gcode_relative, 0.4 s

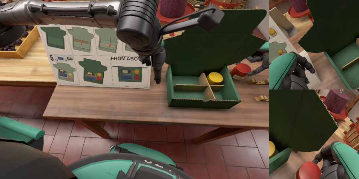R 568 -286 68, -12 16 -98, 83 56 -1, 29, tips 15 15 124, 16 74 125, 6 44 71, -10 40 63, -21 39 57. L 378 35 162, -14 -22 -97, -97 -17 17, 36, tips 15 -12 124, 15 -81 125, 6 -43 74, -10 -40 66, -22 -39 59. Base. Head 17 51. Camera 133 23 461, 47 18 -86, 29 -95 -4

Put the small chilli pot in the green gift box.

T1 G91 G1 X-69.5 Y-59.5 Z20.0 A0.0 B0.0 C0.0 S14.4
T1 M100 (thumb) -0.1 1.2 0.0
T1 M100 (index) 0.0 -0.9 -0.1
T1 M100 (middle) 0.0 0.1 -2.9
T1 M100 (ring) 0.1 0.0 -2.9
T1 M100 (little) -0.4 0.1 -2.0
T2 G91 G1 X0.0 Y0.0 Z0.0 A0.0 B0.0 C0.0 S36.1
